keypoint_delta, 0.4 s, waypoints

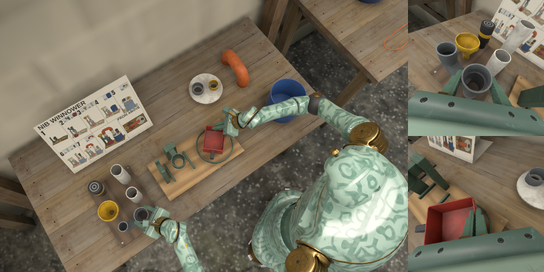R 54 1397 538, -70 71 8, 13 2 99, 2. L -247 1383 153, -71 61 35, 43 -2 90, 59. Base. Camera 1495, 0 94 33, 100 0 0

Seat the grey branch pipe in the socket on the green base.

R497524501501499496498498488 L499501500495501486507500513
